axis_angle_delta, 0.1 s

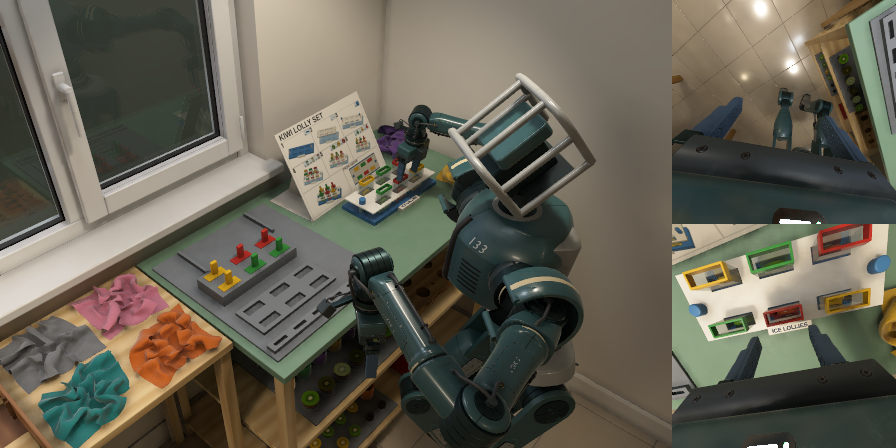R 131 -626 125, 10 -9 -99, -73 -68 -1, 66. L 363 205 249, 0 0 -100, 0 -100 0, 110. Base. Camera 485 976 1136, -6 -80 -60, -100 7 0

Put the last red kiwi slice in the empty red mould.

right position: 0.9 -1.3 -0.5; rotation: 0.69 0.73 0.00 4.6
left position: 0.0 0.0 0.0
base: 0.0 0.0 0.0
